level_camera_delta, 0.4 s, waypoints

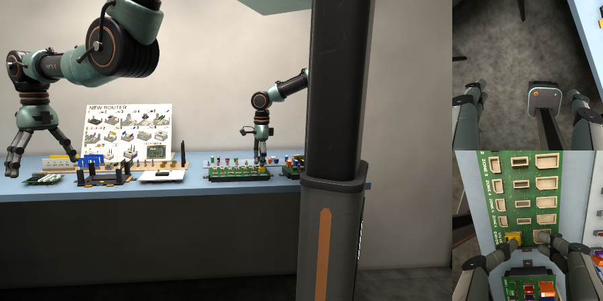R 132 276 1048, -1 100 -1, -6 1 100, 31, tips 0 -24 145, 12 24 147, -12 24 147. L -459 178 677, 0 100 0, 49 0 87, 126, tips 0 75 145, 12 -74 147, -12 -74 147. Base. Camera 334, 0 21 98, 100 1 0

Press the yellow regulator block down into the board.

R507522495501500499502t500497502i500500500m500500500 L500500498500500500500 B500500500
